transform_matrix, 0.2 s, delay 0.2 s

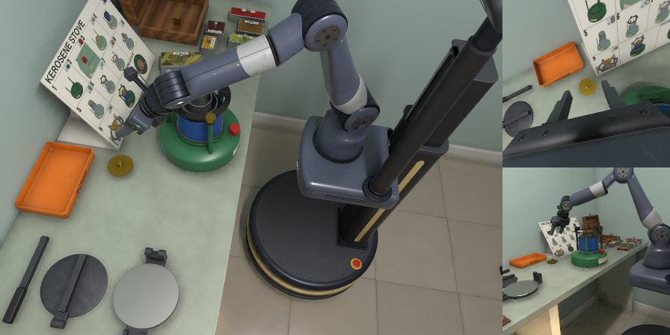R 651 183 215, 60 -11 -79, -18 -98 0, 59. Base. Camera 331 793 1035, -1 -54 -84, -99 -13 9
matrix: 0.781 -0.179 0.598 0.651 -0.141 -0.984 -0.109 0.183 0.608 0.001 -0.794 0.215; gripper: 0.059
base: 0.000 0.000 0.000

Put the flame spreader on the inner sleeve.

matrix: 0.764 -0.184 0.619 0.696 -0.143 -0.983 -0.116 0.196 0.629 0.000 -0.777 0.125; gripper: 0.052
